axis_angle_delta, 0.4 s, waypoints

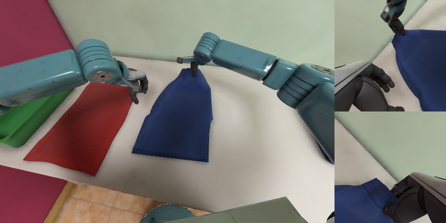R 683 -233 889, 6 -2 -100, 96 -29 6, 0, tips 15 44 121, 23 57 126, 5 57 125. L 537 26 933, 0 0 -100, -87 48 0, 43, tips 15 -18 124, 21 -75 125, 4 -76 125. Base. Head -10 52. Camera 169 -13 1288, 61 -11 -79, -17 -99 0

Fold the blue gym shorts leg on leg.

right position: -0.9 0.3 1.0; thumb: 0.4 2.4 -1.2; index: -0.3 -2.1 -1.0; middle: 0.0 -1.1 -0.5
left position: 0.0 -0.1 0.0; rotation: 0.20 0.20 -0.96 0.9; gripper: 4.3; thumb: 0.0 0.1 0.0; index: 0.0 0.0 0.0; middle: 0.0 0.0 0.0
base: -0.1 -0.1 0.0
